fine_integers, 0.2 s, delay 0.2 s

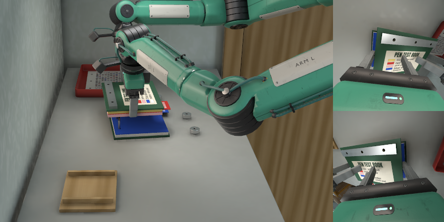R 703 -275 98, -7 37 -93, 20 -91 -37, 77. L 673 -132 97, 7 -35 -94, 22 -91 35, 77. Base. Camera 539 1274 668, 2 -92 -39, -100 -4 3
70264,-27544,9779,-27443,-3000,486,7741,67324,-13245,9674,27633,3224,398,7750,0,0,0

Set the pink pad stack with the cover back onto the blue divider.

69658,-26744,9780,-27154,-3082,502,7492,66895,-14184,9838,27286,3191,500,7500,-2,13,2
